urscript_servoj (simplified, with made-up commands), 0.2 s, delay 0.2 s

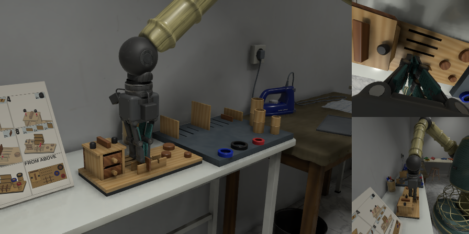R joints 123 -8 52 96 -51 -51 85, 615 249 57, 0 0 -100, -12 -99 0, 3. Torso joints 410. Camera 20 766 377, 65 -70 -28, -73 -68 2
servoj([2.1526, -0.1333, 0.9084, 1.6778, -0.8981, -0.8969, 1.4787])
rq_move(248)
set_torso([0.410])

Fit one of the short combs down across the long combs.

servoj([2.1314, -0.1429, 0.8958, 1.6722, -0.9158, -0.8826, 1.4876])
rq_move(255)
set_torso([0.409])
